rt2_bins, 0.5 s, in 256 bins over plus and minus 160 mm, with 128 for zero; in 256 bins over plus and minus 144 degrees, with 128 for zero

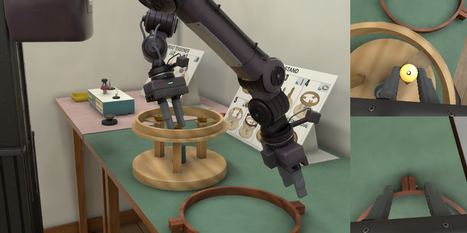R 593 -325 68, 37 5 -93, 14 -99 0, 48. L 349 -115 162, 22 -36 -91, -85 -53 0, 26. Base. Camera 218 -1120 471, 12 95 -27, 99 -13 0

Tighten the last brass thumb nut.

0 128 128 128 128 128 128 144 128 127 127 133 131 128 177 128 128 128
